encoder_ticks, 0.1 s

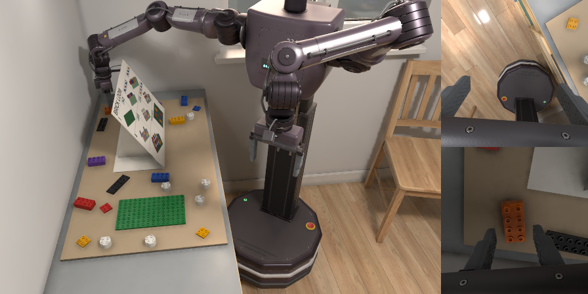R joints 66 91 -104 45 -62 26 90, 204 -774 870, 0 0 -100, 64 77 0, 46. L joints 131 26 -125 95 -72 35 154, 508 142 1114, 0 0 -100, 0 -100 0, 110. Torso joints 770. Base. Camera 1197 366 1730, -68 -38 -62, -49 87 0
2800,3088,866,2559,1348,2346,3070,46,3540,2340,629,3131,1225,2445,3796,110,770,0,0,2048

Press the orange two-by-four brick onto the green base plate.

2798,3086,864,2557,1351,2349,3071,46,3539,2339,629,3129,1225,2446,3796,110,770,0,0,2048
